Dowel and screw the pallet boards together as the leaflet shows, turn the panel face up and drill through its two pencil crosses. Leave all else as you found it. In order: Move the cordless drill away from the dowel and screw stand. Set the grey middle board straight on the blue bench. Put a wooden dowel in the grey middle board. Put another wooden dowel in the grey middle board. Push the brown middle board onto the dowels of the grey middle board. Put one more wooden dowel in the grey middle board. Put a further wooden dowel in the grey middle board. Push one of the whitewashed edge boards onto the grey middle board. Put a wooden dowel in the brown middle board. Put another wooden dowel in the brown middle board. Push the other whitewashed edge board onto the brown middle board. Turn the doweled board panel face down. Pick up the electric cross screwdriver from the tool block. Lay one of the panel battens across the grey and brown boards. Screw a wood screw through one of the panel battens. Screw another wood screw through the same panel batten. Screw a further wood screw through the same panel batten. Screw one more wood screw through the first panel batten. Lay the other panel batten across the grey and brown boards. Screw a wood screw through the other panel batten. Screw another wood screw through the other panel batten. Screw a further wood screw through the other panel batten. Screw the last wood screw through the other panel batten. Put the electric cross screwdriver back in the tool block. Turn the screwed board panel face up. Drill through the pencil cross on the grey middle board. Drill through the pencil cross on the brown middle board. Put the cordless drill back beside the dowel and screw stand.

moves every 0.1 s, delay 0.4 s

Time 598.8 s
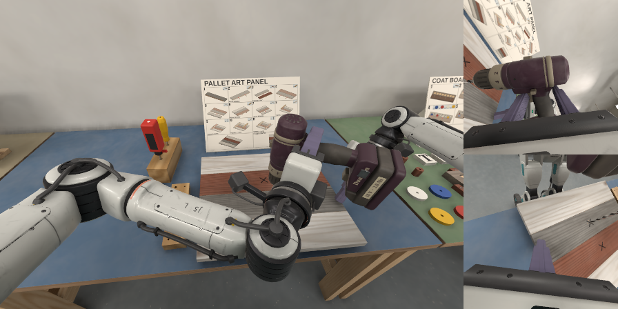C540 R580617337459587471415476548000e609551281 L544560334550505586504400503059e439557299 E500540

L498508502
hold
L497508502
L497508502
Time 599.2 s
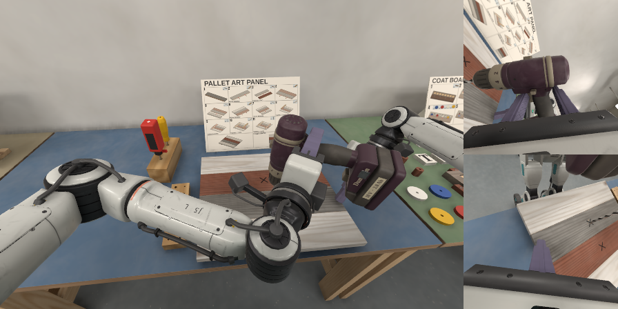C540 R580617337459587471415476548000e609551281 L544560334550505586504400503059e439557299 E500540

hold
L498508502
L498509502
hold
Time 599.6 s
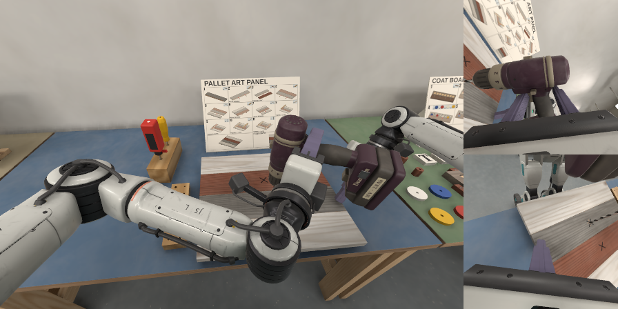C540 R580617337459587471415476548000e609551281 L544561334550504587504400503059e439557299 E500540

hold
L497509502
hold
hold
